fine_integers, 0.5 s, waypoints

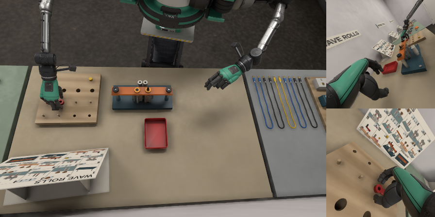R 483 -464 45, 1 -7 -100, 99 17 0, 40, tips 14 19 124, 23 74 125, 6 74 125, -10 41 66, -21 39 60. L 338 243 175, 32 -39 -87, -55 67 -50, 50, tips 15 -14 124, 24 -79 126, 6 -79 126, -10 -41 66, -22 -39 59. Base. Camera 827 5 924, -41 3 -91, -13 99 9
48319,-46383,4463,19913,23568,-773,3960,1444,1937,12392,2335,7374,12494,627,7418,12495,-970,4060,6572,-2144,3883,5994,33846,24317,17501,-9662,27091,-7232,5013,1510,-1417,12424,2383,-7941,12568,615,-7919,12566,-1005,-4052,6575,-2159,-3880,5944,0,0,0

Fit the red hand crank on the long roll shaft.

48329,-46386,4475,19802,23646,-766,2752,1498,2484,12395,2334,6796,12494,625,6685,12495,-972,4062,6559,-2123,3894,5942,33873,24318,17478,-9663,27091,-7232,5098,1552,-1377,12426,2408,-7996,12564,612,-7924,12563,-1009,-4059,6488,-2135,-3873,5939,17,-3,0
